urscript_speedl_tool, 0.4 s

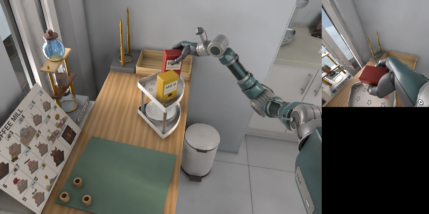R 84 685 1045, -75 64 -16, -20 1 98, 46, tips 15 14 124, 21 75 125, 4 75 125, -13 75 121, -28 74 109. Base. Camera 993, 4 69 73, 100 -5 0

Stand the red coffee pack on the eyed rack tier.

speedl(in_tool([-0.006, 0.001, 0.008, 0.00, 0.00, 0.00]), a=5)
rq_move(173)
set_thumb([0.000, 0.000, 0.000])
set_index([0.000, 0.000, 0.000])
set_middle([0.000, 0.000, 0.000])
set_ring([0.000, 0.000, 0.000])
set_little([0.000, 0.000, 0.000])
set_base([0.000, 0.000, 0.000])
